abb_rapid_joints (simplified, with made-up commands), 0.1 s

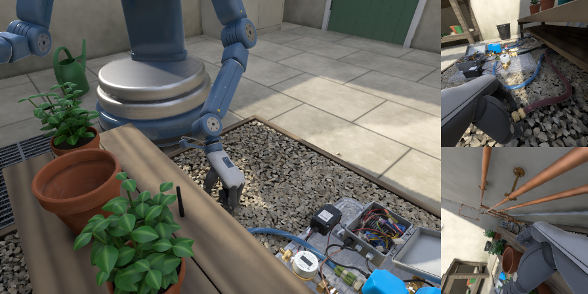R joints 23 13 -4 84 77 -60 49, 832 -106 552, 2 100 1, 91 -1 -42, 136, tips 21 -16 175, 30 148 177, 6 149 178, -18 150 173, -40 147 146. L joints 5 24 -25 71 -19 -44 110, 690 393 72, 36 -21 -91, -49 -87 1, 26, tips 22 -34 177, 22 -99 178, 9 -62 106, -14 -57 94, -30 -55 85. Torso joints 11. Camera 1295 484 775, -80 -10 -59, -11 99 -2
T_ROB_R: MoveAbsJ [22.7,13.4,-4.0,83.8,77.2,-59.6,48.6], v10, fine, tool0;
T_ROB_R: g_MoveTo 136.3;
T_ROB_R: Set_thumb [21.2,-15.5,175.3];
T_ROB_R: Set_index [29.9,148.4,177.0];
T_ROB_R: Set_middle [5.6,149.2,177.9];
T_ROB_R: Set_ring [-17.8,149.7,172.7];
T_ROB_R: Set_little [-39.9,147.0,145.9];
T_ROB_L: MoveAbsJ [5.4,23.9,-25.0,71.2,-18.9,-44.2,109.9], v10, fine, tool0;
T_ROB_L: g_MoveTo 25.7;
T_ROB_L: Set_thumb [21.8,-33.6,176.8];
T_ROB_L: Set_index [21.7,-99.1,178.2];
T_ROB_L: Set_middle [8.8,-62.0,105.7];
T_ROB_L: Set_ring [-13.8,-57.5,93.7];
T_ROB_L: Set_little [-30.3,-55.5,84.6];
Set_torso [10.8];

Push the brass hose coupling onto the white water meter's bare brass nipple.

T_ROB_L: MoveAbsJ [5.4,23.8,-24.9,71.1,-19.4,-44.4,110.1], v10, fine, tool0;
T_ROB_L: Set_thumb [21.4,-33.2,177.1];
T_ROB_L: Set_index [21.4,-99.5,178.2];
T_ROB_L: Set_middle [9.2,-61.9,105.5];
T_ROB_L: Set_ring [-13.9,-57.5,93.9];
T_ROB_L: Set_little [-29.4,-55.6,84.9];
